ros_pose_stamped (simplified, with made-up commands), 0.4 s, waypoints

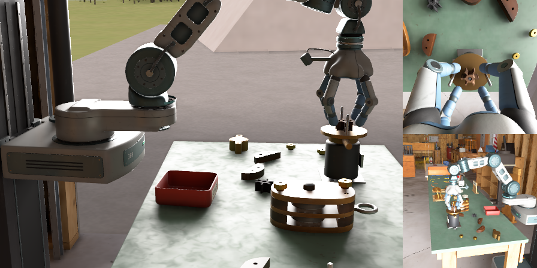R 671 91 151, 0 0 -100, 65 76 0, 63, tips 0 -41 157, 41 0 157, 0 41 157, -41 0 157. Base. Camera 549 -1211 449, -16 95 -26, 99 17 0
pose: {position: {x: 0.6708, y: 0.0913, z: 0.1511}, orientation: {x: -0.345, y: -0.938, z: 0.001, w: 0.002}}
gripper: {position: 0.0627}
thumb: {thumb_x: 0.0000, thumb_y: -0.0407, thumb_z: 0.1573}
index: {index_x: 0.0408, index_y: 0.0000, index_z: 0.1572}
middle: {middle_x: 0.0000, middle_y: 0.0410, middle_z: 0.1573}
ring: {ring_x: -0.0406, ring_y: 0.0000, ring_z: 0.1573}
base: {forward: 0.0000, left: 0.0000, turn_left: 0.000}

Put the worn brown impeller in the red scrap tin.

pose: {position: {x: 0.6710, y: 0.0910, z: 0.1394}, orientation: {x: -0.346, y: -0.938, z: 0.000, w: 0.001}}
gripper: {position: 0.0624}
thumb: {thumb_x: 0.0000, thumb_y: -0.0406, thumb_z: 0.1572}
index: {index_x: 0.0404, index_y: 0.0000, index_z: 0.1572}
middle: {middle_x: 0.0000, middle_y: 0.0416, middle_z: 0.1572}
ring: {ring_x: -0.0403, ring_y: 0.0000, ring_z: 0.1572}
